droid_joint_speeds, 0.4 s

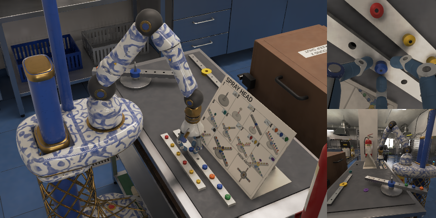R joints 25 29 -17 126 18 28 -155, 344 -233 35, 0 0 -100, -17 99 0, 32, tips 0 -24 147, 21 12 147, -21 12 147. Torso joints 577. Base. Camera -294 -1322 1206, 34 72 -61, 90 -43 0

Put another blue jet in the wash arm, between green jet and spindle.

[0.00, 0.00, 0.00, 0.00, 0.00, 0.00, 0.00, 0.97, 0.000, 0.021, 0.000, -0.016, -0.009, 0.000, 0.016, -0.009, 0.000, 0.000, 0.000, 0.000, 0.000]
